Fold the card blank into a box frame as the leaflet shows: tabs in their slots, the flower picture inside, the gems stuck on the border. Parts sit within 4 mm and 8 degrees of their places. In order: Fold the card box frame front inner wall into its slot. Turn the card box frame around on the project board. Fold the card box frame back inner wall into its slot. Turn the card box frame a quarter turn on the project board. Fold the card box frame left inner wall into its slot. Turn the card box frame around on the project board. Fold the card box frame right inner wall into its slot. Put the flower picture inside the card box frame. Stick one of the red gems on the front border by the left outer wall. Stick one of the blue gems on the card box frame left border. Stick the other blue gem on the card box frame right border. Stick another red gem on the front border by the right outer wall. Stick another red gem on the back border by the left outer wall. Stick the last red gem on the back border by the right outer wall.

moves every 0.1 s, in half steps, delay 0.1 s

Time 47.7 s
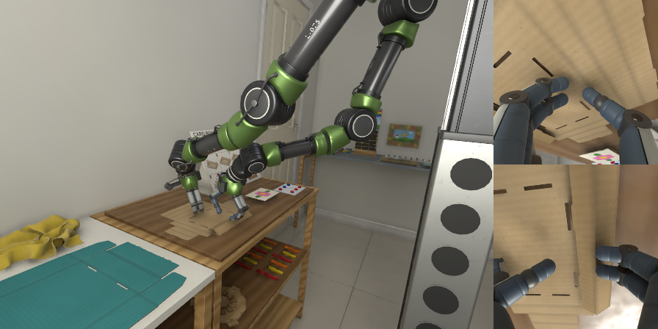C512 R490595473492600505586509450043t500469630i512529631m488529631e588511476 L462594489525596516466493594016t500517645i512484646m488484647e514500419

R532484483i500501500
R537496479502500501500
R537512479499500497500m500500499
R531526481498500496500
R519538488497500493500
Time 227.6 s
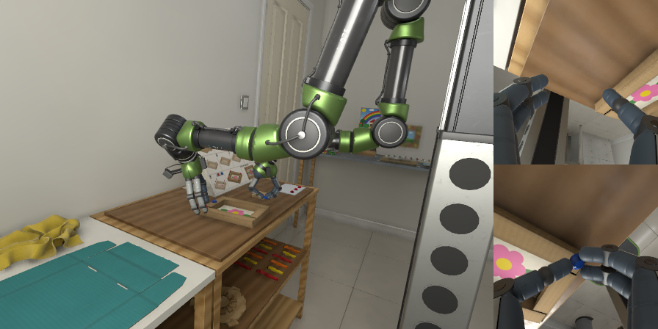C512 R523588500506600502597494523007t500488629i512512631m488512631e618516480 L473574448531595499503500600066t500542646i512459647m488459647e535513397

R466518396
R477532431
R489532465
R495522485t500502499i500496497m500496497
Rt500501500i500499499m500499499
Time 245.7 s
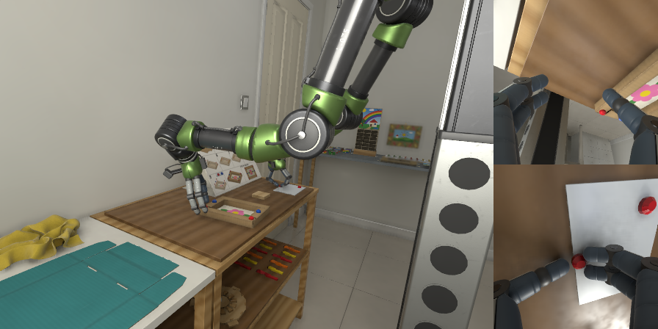C512 R548599584522597487584475452015t500484628i512516631m488516631e593506515 L474574448531595499503500600066t500542646i512459647m488459647e535513396

Rt500504501i500495500m500495500
Rt500505500i500495499m500494499
Rt500501499i500499499m500499499
Rt500502498i500497498m500497498
Rt500504497i500496497m500496497
Rt500505497
Ri500496498
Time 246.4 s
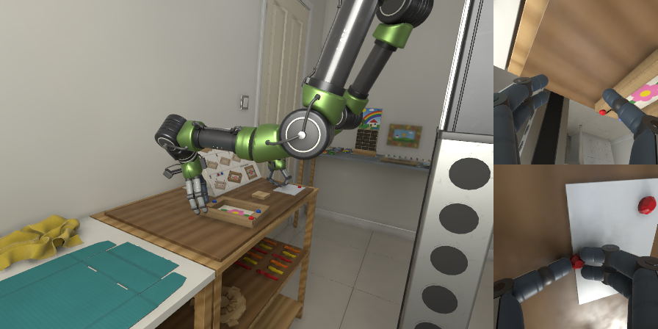C512 R548599584522597487584475452008t500487629i512513631m488512631e593506516 L474574448531595499503500600066t500542646i512459647m488459647e535513396

R501496498
R501490498m500496498
R501480498t500504498
R501470498
R501460498
R501458498
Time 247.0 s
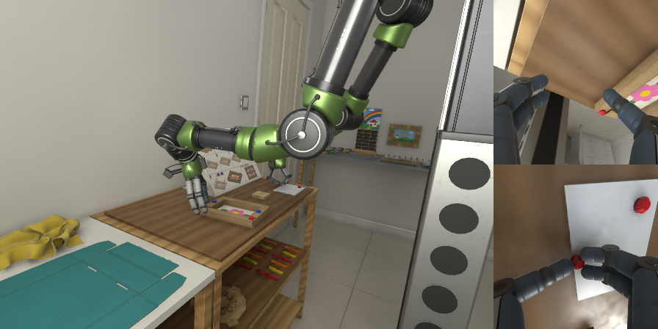C512 R548597584522597487584475452007t500489628i512513631m488513631e594507514 L474574448531595499503500600066t500542646i512459647m488459647e535513396

R501466498t500502500i500495497m500495497
R501482498498500499500
hold
R501496498
hold
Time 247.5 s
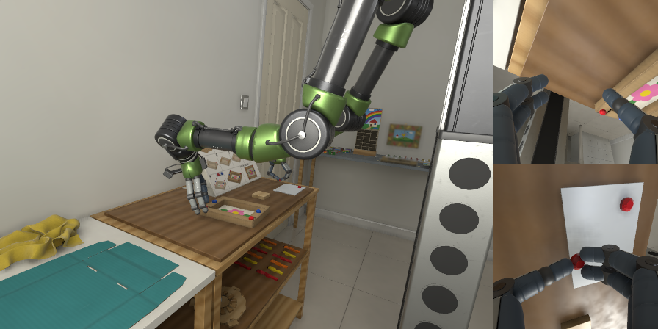C512 R548591584522597487584474452007t500489628i512513631m488512631e595508513 L474574448531595499503500600066t500542646i512459647m488459647e535513396

hold
R476486471501494503500
R446476443501486506500
R416474409502480508500
R398480391504474509500
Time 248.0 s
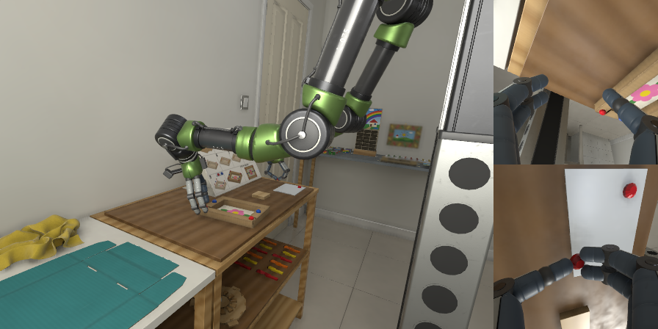C512 R543589579521597488586476455007t500488628i512513631m488512631e595509510 L474574448531595499503500600066t500542646i512459647m488459647e535513396

R389490380504470512500
R386496376503468514500
R385498375503466514500
R385498375502466515500
R385498375502466515500
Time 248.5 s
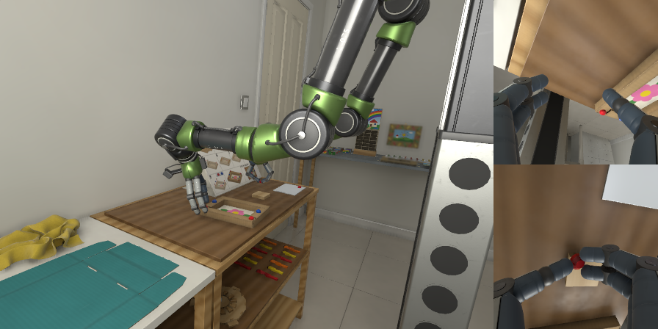C512 R520588555515599495595484475007t500488628i512513631m488512631e593511500 L473574448531595499503500600066t500542646i512459647m488459647e535513396

R384498377503468514500
R384498377501470513500
R385498378503474511500
R390500381501480510500
R400502392500488507500
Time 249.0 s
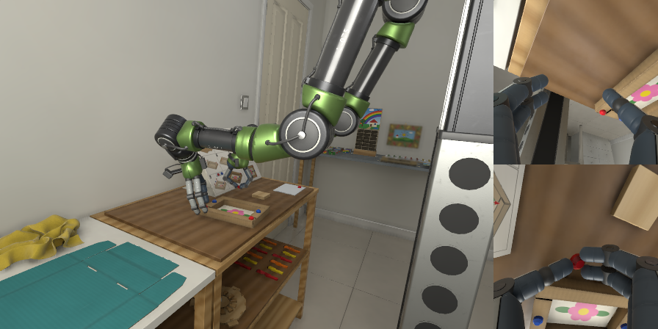C512 R495588530508600500600492496007t500488628i512513631m488512631e586510495 L473574448531595499503500600066t500542646i512459647m488459647e535513396

R425516417
R451530446
R476532471499498502500
R491522487t500501500i500496497m500496497
Ri500499499m500499499
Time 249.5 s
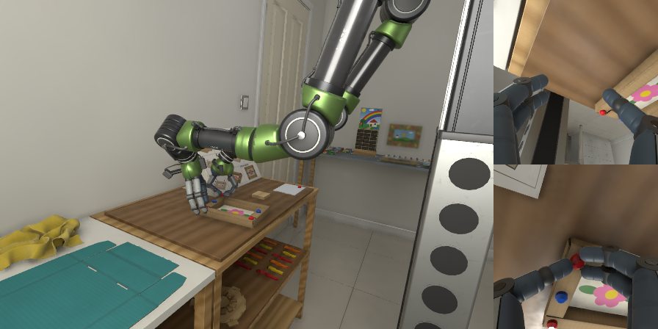C512 R483592516506600500600494500007t500488628i512513631m488512631e575506493 L473574448531595500503500600066t500542646i512459647m488459647e535513396

Rt500499500i500501500m500501500
Rt500498500i500502500m500502500
Rt500496500i500504500m500504500
Rt500495500i500505500m500505500
Rt500495500
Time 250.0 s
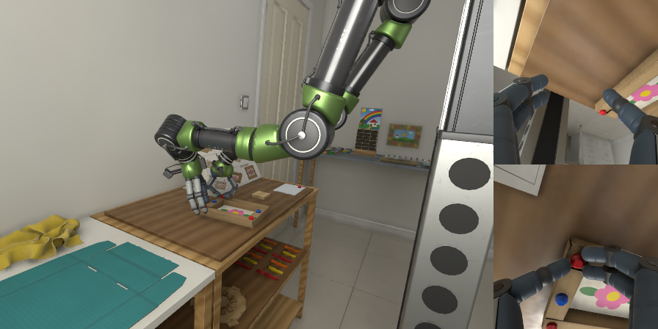C512 R482593516505600500600495500013t500485629i512516631m488515631e575506493 L473574448531595500503500600066t500542646i512459647m488459647e535513396

hold
Rt500498501
hold
R503496499m500500499
R503486499t500499500
R507478500i500500499
R519478500
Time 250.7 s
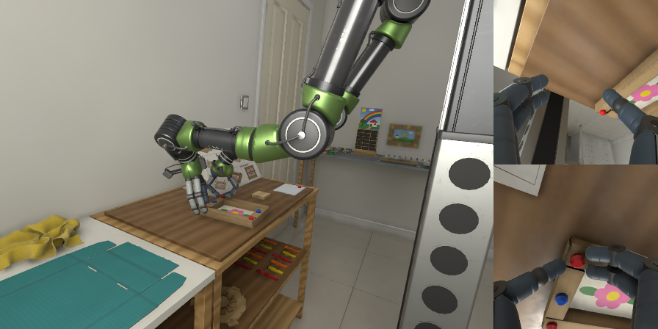C512 R482593516505600500600495500021t500481630i512519631m488518631e575506493 L473574448531595500503500600066t500542646i512459647m488459647e535513396

R531484500
R529496499
R519504500
R509510501
R503510499
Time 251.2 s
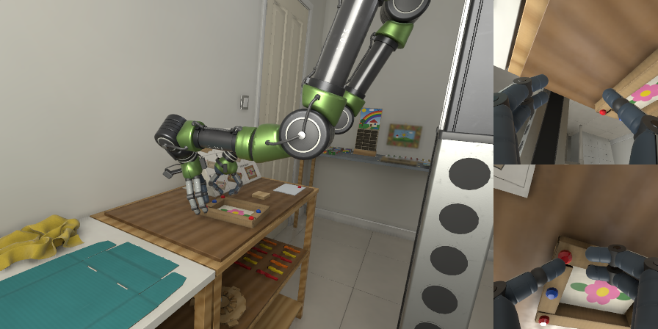C512 R486590516505600500600495500021t500480629i512519630m488518630e580508492 L474574448531595500503500600066t500542646i512459647m488459647e535513396

hold
R503502499
R503492499
R508482503t500497501i500501500m500502500
R526472519500504500500t500497501
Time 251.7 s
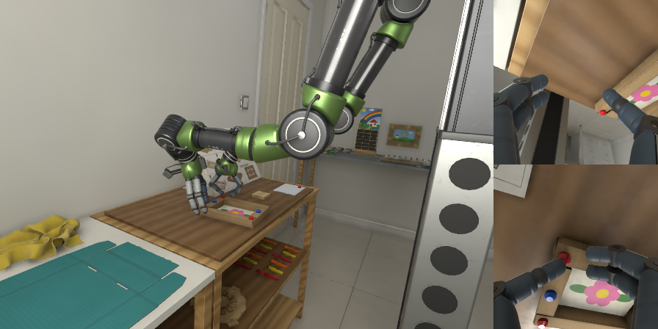C512 R487591516505600500600495500021t500481629i512519630m488518630e580508492 L473574448531595500503500600066t500542646i512459647m488459647e535513396

R551468539500508500500t500499500
R580474560502512501500
R600484575501514503500
R610494584501516503500
R613498588500518500500
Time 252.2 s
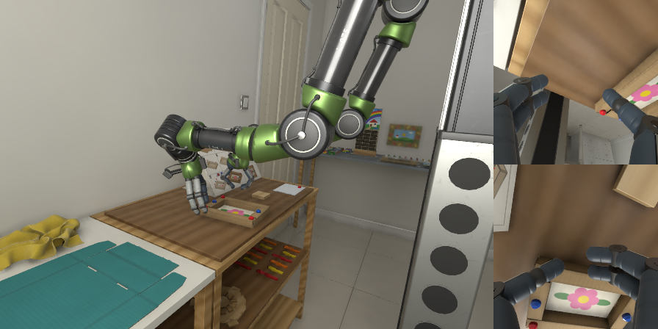C512 R499586526504600500600496493024t500479629i512520630m488520630e591512491 L473574448531595500503499600066t500542646i512459647m488459647e535513396

R614498589502520501500
R614498589502520501500
R615500587502522501500
R614500589502522501500
R614500589502522501500
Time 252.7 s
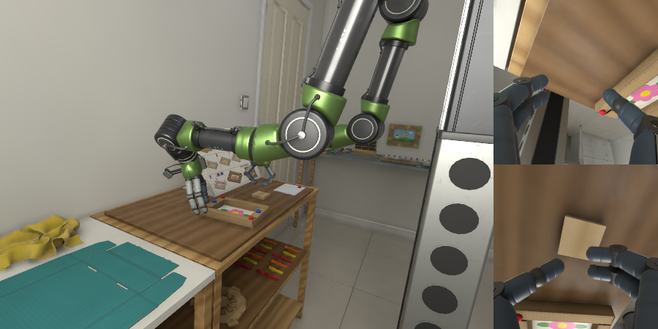C512 R523586545503600499598497479024t500479629i512520630m488520630e604515489 L473574448531595500503499600066t500542646i512459647m488459647e535513396

R614498589502522501500
R615498587502522501500
R615498587502522501500
R615500587502522501500
R613500588502520501500
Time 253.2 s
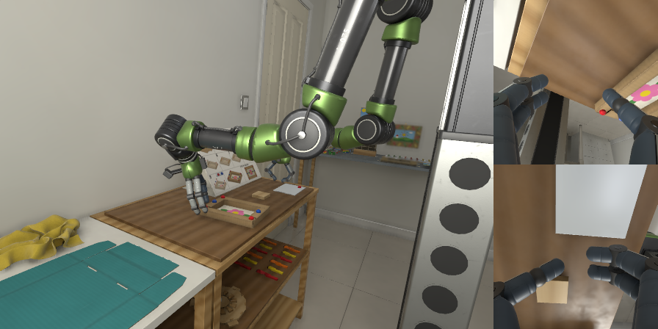C512 R546586563501600500593499464024t500479629i512520630m488520630e610515487 L474574448531595500503500600066t500542646i512459647m488459647e535513396

R614508586502518501500
R610516584502518501500
R598530574500516500500
R580540560500514500500
R553532540
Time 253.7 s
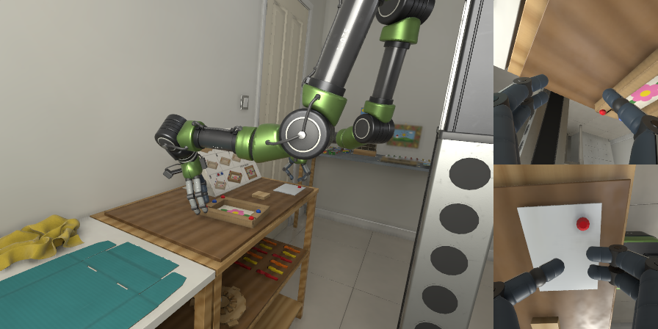C512 R568589580500600499588500452024t500479629i512520630m488520630e611515492 L474574448531595500503500600066t500542646i512459647m488459647e535513396

hold
hold
hold
hold
R498514499
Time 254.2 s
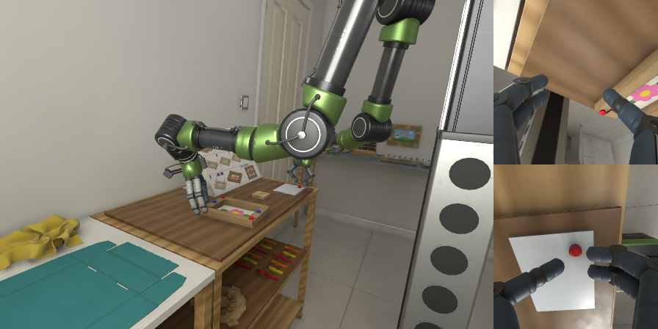C512 R572593584500600500587500450024t500479629i512520630m488520630e611514495 L474574448531595499503500600066t500542646i512459647m488459647e535513397

R496528502
R498532503
R496526502
R486514508
R474506515
